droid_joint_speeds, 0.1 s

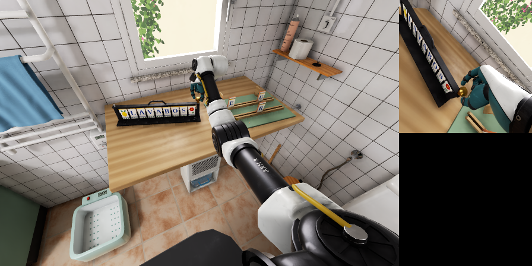R joints 64 15 53 19 -80 -17, 699 -350 126, 0 0 -100, 99 16 0, 15, tips 6 25 125, 24 67 126, 7 45 69, -10 41 62, -22 41 56. Torso joints 328. Base. Camera 91 -41 570, 62 -33 -72, -45 -89 2

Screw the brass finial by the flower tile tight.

[0.00, 0.00, 0.00, 0.00, 0.00, 0.00, 0.97, 0.008, 0.025, -0.005, -0.009, -0.028, -0.004, 0.000, 0.000, 0.000, 0.000, 0.000, 0.000, 0.000, 0.000, 0.000, 0.000, 0.000, 0.000, 0.00]
